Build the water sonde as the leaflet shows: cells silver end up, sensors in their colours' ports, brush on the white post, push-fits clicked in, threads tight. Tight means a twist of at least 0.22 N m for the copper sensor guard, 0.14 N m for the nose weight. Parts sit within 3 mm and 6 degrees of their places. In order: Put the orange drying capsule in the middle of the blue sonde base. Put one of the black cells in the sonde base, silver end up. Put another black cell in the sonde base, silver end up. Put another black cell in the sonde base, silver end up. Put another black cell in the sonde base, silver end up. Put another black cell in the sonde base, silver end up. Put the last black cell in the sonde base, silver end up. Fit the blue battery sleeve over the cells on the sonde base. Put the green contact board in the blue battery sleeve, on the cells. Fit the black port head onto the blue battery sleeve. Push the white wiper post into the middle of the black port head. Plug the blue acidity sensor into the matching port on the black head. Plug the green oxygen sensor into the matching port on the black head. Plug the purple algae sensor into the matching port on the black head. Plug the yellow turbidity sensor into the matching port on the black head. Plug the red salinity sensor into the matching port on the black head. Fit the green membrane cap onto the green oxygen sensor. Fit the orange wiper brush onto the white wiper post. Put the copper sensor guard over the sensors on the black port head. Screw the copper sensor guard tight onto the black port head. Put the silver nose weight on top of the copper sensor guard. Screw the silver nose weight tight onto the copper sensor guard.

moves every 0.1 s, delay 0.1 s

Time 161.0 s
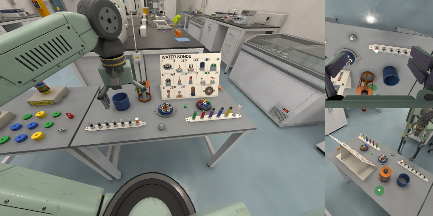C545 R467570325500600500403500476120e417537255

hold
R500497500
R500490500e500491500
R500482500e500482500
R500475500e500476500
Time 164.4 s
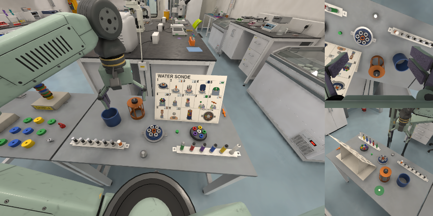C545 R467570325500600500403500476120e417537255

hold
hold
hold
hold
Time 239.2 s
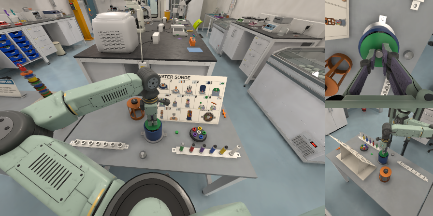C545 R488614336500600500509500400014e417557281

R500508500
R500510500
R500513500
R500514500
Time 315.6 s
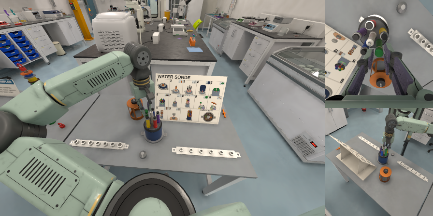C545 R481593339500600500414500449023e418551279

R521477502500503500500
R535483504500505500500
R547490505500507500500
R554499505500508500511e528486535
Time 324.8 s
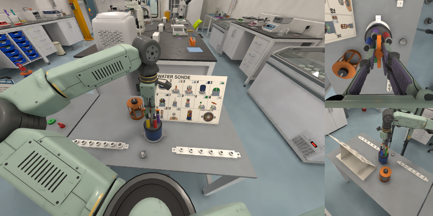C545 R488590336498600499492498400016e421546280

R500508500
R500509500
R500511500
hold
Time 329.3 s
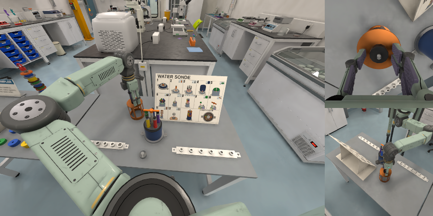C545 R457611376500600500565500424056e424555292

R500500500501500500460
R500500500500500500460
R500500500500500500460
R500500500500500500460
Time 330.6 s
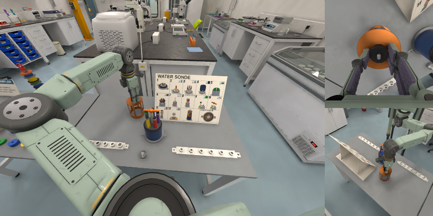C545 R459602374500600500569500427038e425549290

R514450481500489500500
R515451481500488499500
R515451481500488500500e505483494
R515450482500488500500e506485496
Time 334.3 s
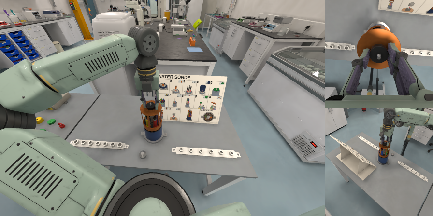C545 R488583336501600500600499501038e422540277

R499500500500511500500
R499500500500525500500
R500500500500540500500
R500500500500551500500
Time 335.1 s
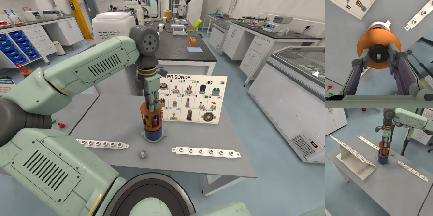C545 R488583336500600499534499406038e421548283

R499500500500557499500e499498497
R499500500500557499500e499501499
R500500500500557500500e499502500
R500500500501558500500e500498498
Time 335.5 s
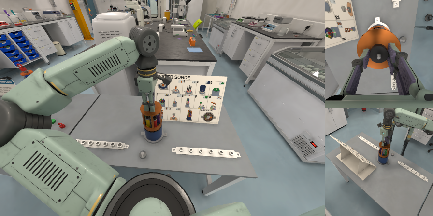C545 R488583336500600499455499411038e421549283

R500500500501557500500e499500499
R499500500501558499500e499502500
R499500500500557499500e499502500
R500500500500558499500e499501499
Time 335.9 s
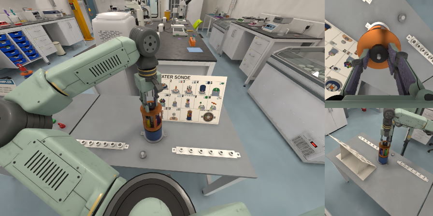C545 R488584336500600499407499464038e421549283

R500500501501557499500e499501498
R500500501501556499500e498507502
R500500501500542499500e499502500
R500500501500529499500e499498497
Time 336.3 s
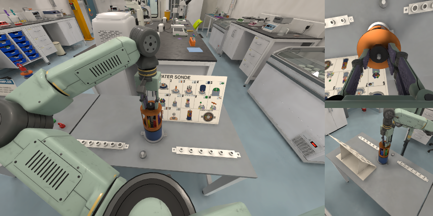C545 R488584336499600499409500541038e421549283

R500500500500515499500
hold
hold
R500501501500500499510
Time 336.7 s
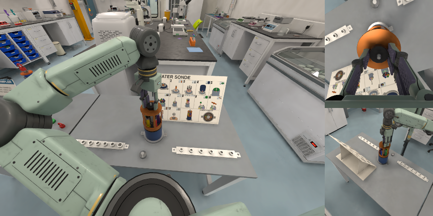C545 R488584336499600500412500548038e421549283

hold
hold
hold
R500500499500498500500
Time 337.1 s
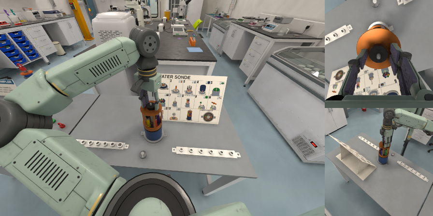C545 R488584336500600500412500548048e420549283

R500500500500488500500
R500500500500476500500
R500500500500462500500
R500500499500452500500e505474484
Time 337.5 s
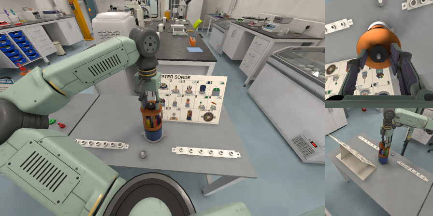C545 R488584336500600500402500519048e421545280

R500500500500446500500e504483490
R500499500500445500500e502491494
R500500500500445500500e500498498
R499500500500445500500e499502501
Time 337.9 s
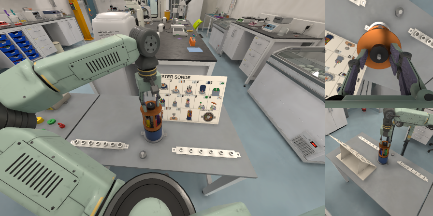C545 R488584336500600500416500445048e422540277

R500500500500445500500e500501500
R500500500500446500500e500499499
R500500500500446500500e499502501
R500500500500446500500e500500500
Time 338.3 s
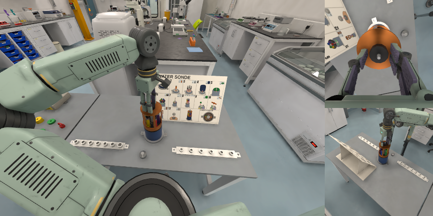C545 R488584336500600500479500402048e422540277

R500500500500445500500e501499500
R500500500500445500500e500502501
R500500500500446500500e500500500
R500500500500446500500e501499500
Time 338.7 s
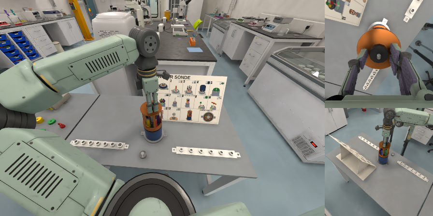C545 R488584336500600500561500421048e422540277

R500500500500446500500e500502502
R500500500500444500500e500500500
R500500500499444500500e501499500
R500500500499446500500e500502502
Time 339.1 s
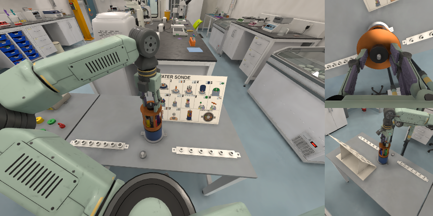C545 R488584336500600499598499479048e422540277

R500500500500447500500e500500500
R500500500500446501500e500499499
R500500499500446501500e500502502
R500500500500445500500e500500500
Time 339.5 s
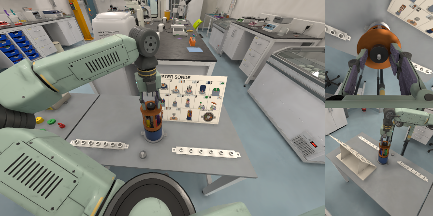C545 R488584336500600500585500552048e422540277

R500500500500446500500e500499499
R500500500500447500500e499503502
R501500500500459500500e500502502
R500500500500472500500
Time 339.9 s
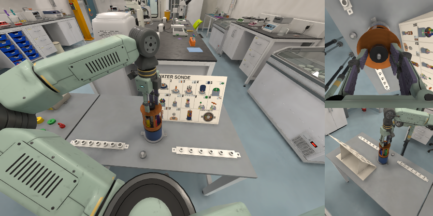C545 R488584336500600500526500597048e422541277

R500500500499485500500
hold
R500500500500500500500
R500500500500501500460
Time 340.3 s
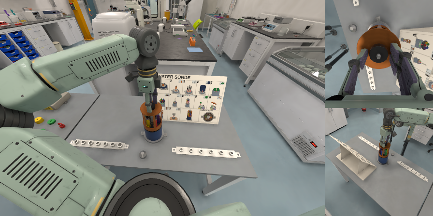C545 R488584336500600499518501598048e422539277

R500500500500500500460
R500500500500500500460
R500500500500500500460
R500500500500500500490
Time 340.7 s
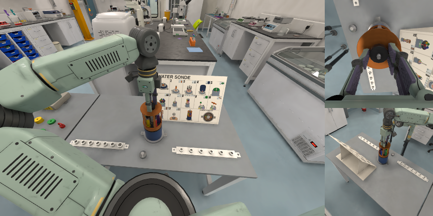C545 R488584336500600499518501598039e422539277

R500500500500500500490
R500500500500502500490
R500500500500512500500
R500500500500524500500
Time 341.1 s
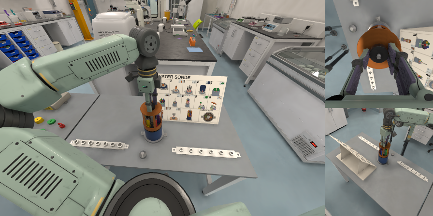C545 R488584336500600499528501596038e422540277

R500500500500539500500e494523513
R500500500500549499500
R500500500500554499500e497517509
R500500500501555499500e499508504
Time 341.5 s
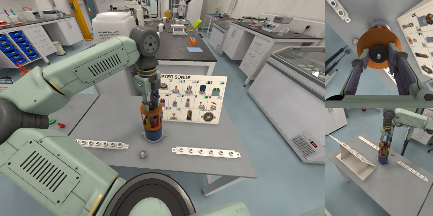C545 R488584336500600499583501556038e421548282

R500500500501555499500e499502500
R500500500501555499500e499501499
R500500500500554499500e499500498
R500500500500555499500e499500498
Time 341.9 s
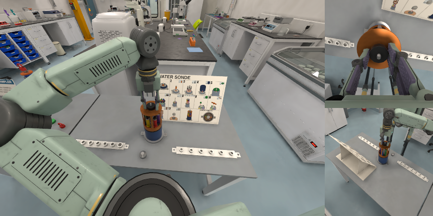C545 R488584336499600499600501491038e421548282

R500500500500556499500e499500498
R500500500500555499500e499504501
R500500500500556499500e499502500
R500500500499555499500e499503501
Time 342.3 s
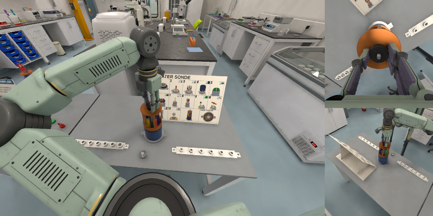C545 R488584336499600500555501416038e421549282

R500500500499555499500e499502500
R500500500499555499500e500498498
R500500500499556499500e500500500
R500500500499556499500e500501501
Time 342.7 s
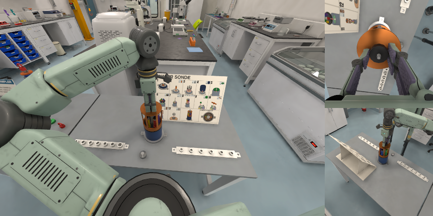C545 R488584336500600500489500401038e420549282

R500500500499555500500e501499501
R500500500499555500500e501502503
R500500500499555500500e501500502
R500500500500556500500e501496499
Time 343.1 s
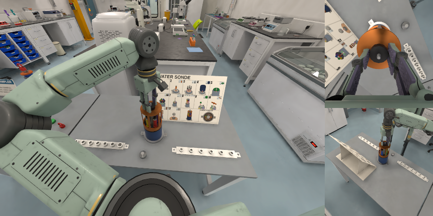C545 R488584336501600500416500446038e420549282

R500500500500555500500e501498500
R500500500500555500500e501499500
R500500500500555500500e500502502
R500500500500553500500e500499500
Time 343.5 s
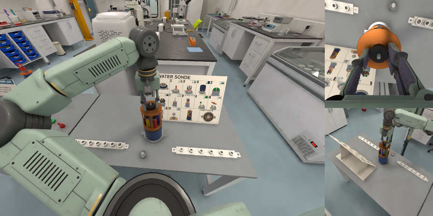C545 R488584336500600499401501512038e420549282

R500500500501542500500
R500500500501529500500
R500500500500515500500
hold
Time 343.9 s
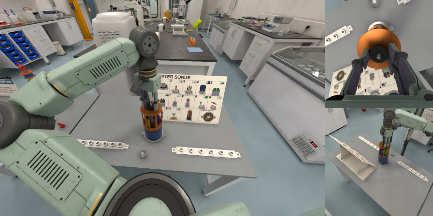C545 R488584336500600500416500554038e420551284

hold
hold
R500500500500499500510
hold
R500500500500500500500
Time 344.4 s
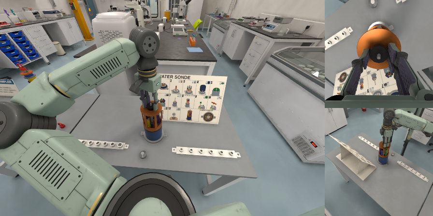C545 R488584336500600500416500554044e420552284

hold
R500500500500494500500
R500500500500482500500e501489493
R500500500500469500500
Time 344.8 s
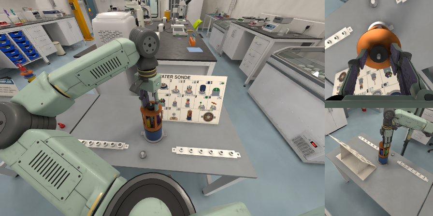C545 R488584336500600500410500544048e420550283

R500500500500457500500
R500500500500449500500e505472483
R500500500500445500500e504481489
R500499500500446500500e502490494
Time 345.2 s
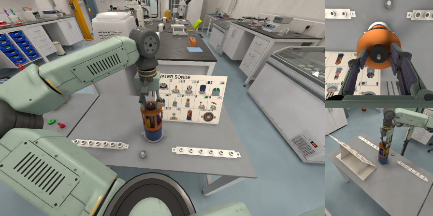C545 R488584336500600500402500478048e422540278

R500500500500446500500e500498498
R500500500500446500500e499503501
R500500500500445500500e500500500
R500500500500445500500e500500500
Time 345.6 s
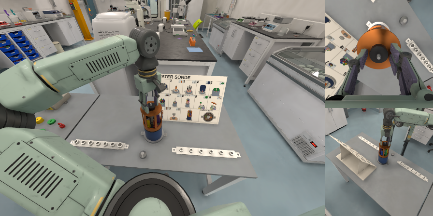C545 R488584336500600500446500416048e422540277

R500500500500446500500e499503501
R500500500500447500500e500500500
R500500501500446500500e500500500
R500500500500445500500e500502502
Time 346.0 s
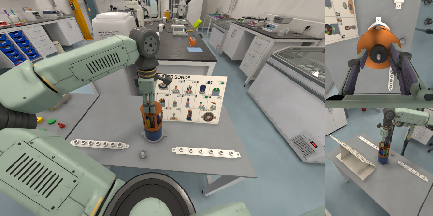C545 R488584336500600500510500400048e422540277

R500500500500445500500e500500499
R500500500500446500500e501498499
R500500500500446500500e499503502
R500500500500445500500e500500500
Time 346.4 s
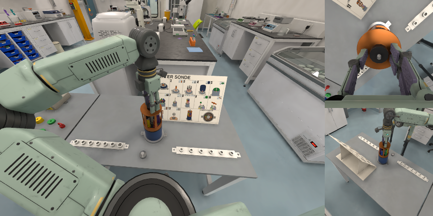C545 R488584336500600500577500436048e422541277

R500500500499446500500e501499500
R500500499499445500500e500502502
R500500500500446500500e500500500
R500500500500446501500e500499500
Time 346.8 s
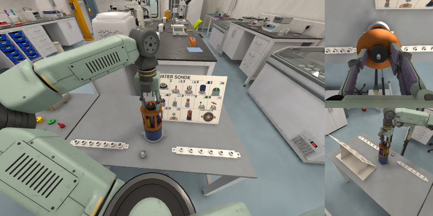C545 R488584336501600500598499518048e422541277

R500500500500446501500e501498499
R500500500500445500500e501499500
R500500500500445500500e500501500
R500500500500452500500e501498499
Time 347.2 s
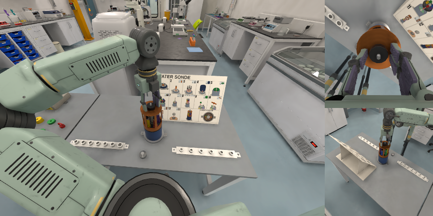C545 R488584336500600500565500576048e422540277

R500500500500464500500e500502502
R500500500500478500500e498506504
hold
hold
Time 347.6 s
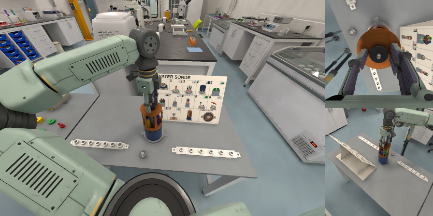C545 R488584336500600500526500597048e422542278

hold
R500500500500500500460
R500500500500500500460
R500500500500500500460
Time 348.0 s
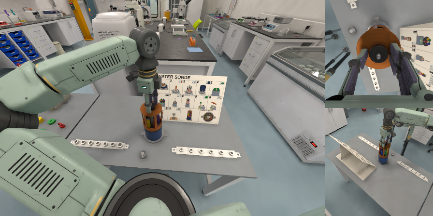C545 R488584336500600500525500597042e422541278

R500500500500500500460
R500500500500500500490
R500500500500500500490
R500500500500500500490
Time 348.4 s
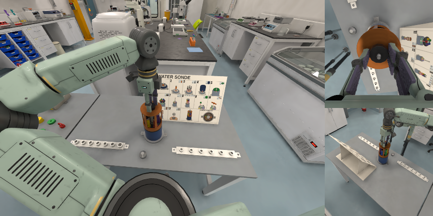C545 R488584336500600500525500597039e422541278

hold
R500500500500506500500
R500500500500517500500
R500500500500531500500
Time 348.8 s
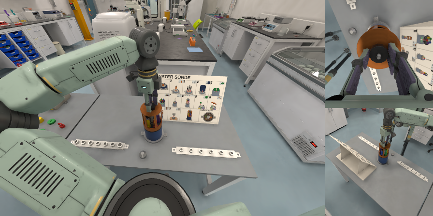C545 R488584336500600500540500592038e421543279

R500500500500544500500
R500500501500552500500e498514509
R500500501500554499500e499507504
R500500501500554499500e500503502
